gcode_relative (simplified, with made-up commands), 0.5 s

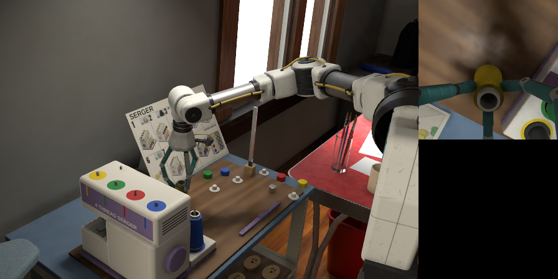R 617 -317 886, 0 0 -100, 23 97 0, 35, tips 0 -24 198, 21 13 199, -20 12 198. Base. Camera 67 786 1668, 35 -83 -44, -91 -41 4

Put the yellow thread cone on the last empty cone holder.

G91 G1 X15.0 Y24.1 Z97.3 A0.0 B0.0 C0.0 S20.7
